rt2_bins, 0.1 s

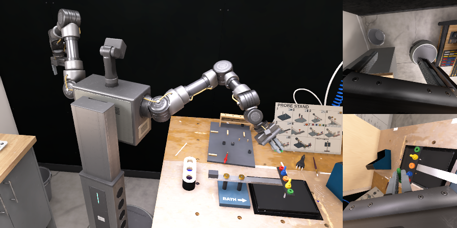R 150 -841 286, -2 -72 -70, -65 54 -54, 9. L 308 576 344, 0 0 -100, 0 -100 0, 110. Base. Camera -1000 -755 1083, 79 32 -51, 39 -92 2

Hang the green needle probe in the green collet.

0 120 119 129 115 149 135 240 128 128 128 128 128 128 0 128 128 128
